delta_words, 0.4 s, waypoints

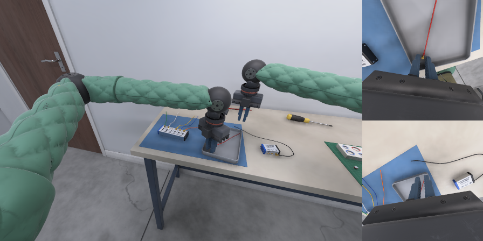R 278 352 578, 0 100 0, 87 0 -49, 11. L 117 408 441, 0 100 0, 61 0 -80, 14. Camera 432, 0 53 85, 100 0 0

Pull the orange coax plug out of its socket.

R right 0 L up 12 tipaway 0
